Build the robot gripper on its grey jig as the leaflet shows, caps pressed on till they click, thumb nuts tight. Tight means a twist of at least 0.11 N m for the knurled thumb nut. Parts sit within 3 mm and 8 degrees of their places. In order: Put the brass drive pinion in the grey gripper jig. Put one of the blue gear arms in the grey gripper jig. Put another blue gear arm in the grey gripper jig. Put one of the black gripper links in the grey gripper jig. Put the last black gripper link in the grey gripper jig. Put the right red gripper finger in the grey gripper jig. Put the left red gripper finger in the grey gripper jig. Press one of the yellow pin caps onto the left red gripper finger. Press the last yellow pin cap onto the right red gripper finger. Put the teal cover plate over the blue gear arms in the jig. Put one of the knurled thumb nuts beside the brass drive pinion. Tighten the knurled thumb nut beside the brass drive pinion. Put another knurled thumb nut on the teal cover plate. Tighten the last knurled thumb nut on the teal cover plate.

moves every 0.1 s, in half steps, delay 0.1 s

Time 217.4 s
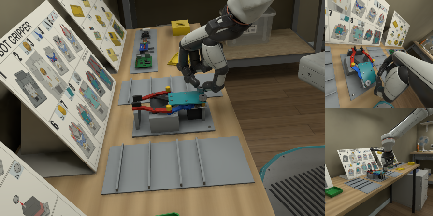C530 R519599443498600501438497578001t521549655i527580655m509564589r486561580l469559573e615482472

R500500500
hold
Rt509518491i501487494
Rt504508496i500494497
Rt500499500i501500500
Ri501501500
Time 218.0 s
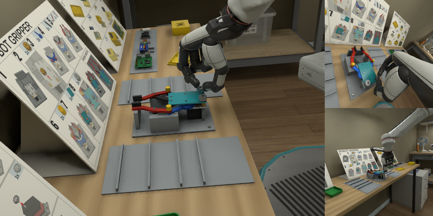C530 R519598443497600501437497578001t522549655i527580656m509564589r486561580l469559573e615482472

Rt500498500i500502500
Rt500497500i499503500
Rt500495500i499504500
Rt502495500i499507501m500498507r500497504l501497504
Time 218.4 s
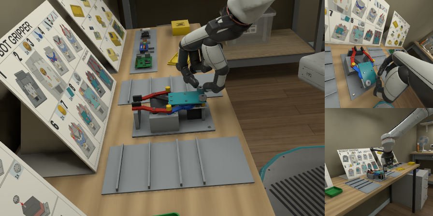C530 R519599442498600501438497578005t521546655i527583656m509564589r486561580l469559573e615482472

Rt502498500i498505501m500497510r500497509l500498504
Rt502500500m500498510r500499507l501498508
Ri499501500m500501508r500499504l501499506
Rm500501506r500500503l500500504
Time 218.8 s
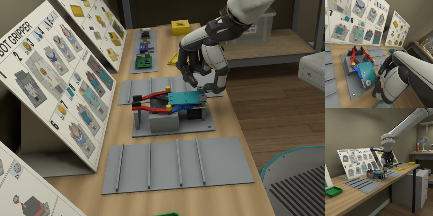C530 R519599442498600502438497578010t524543655i525589656m509561600r486558588l469556580e614482472

Rr500500503l500500503
Rr500500503
Rr500500503
Rl501499501
R499498502500490500500r500499502l501499501
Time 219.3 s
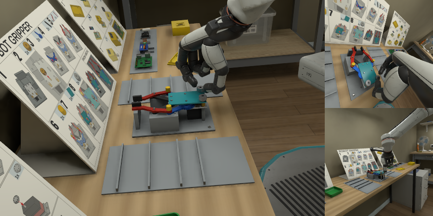C530 R519599442498600502438497578010t524544655i525589656m509562605r486558592l469556584e615482472

R499498502502474501500
R499498502502466501500
R500498500500464500500
R500498500500462500500
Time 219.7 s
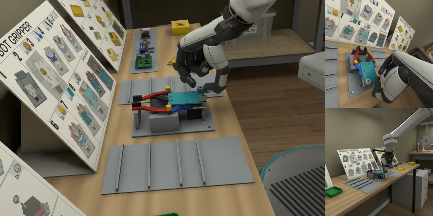C530 R518599442497600502426496567010t524544655i525589656m509562605r486557594l470555585e617481474

R501498503499462502500
R501498503499464502500
R501498503498464499500
R502498501498464499500
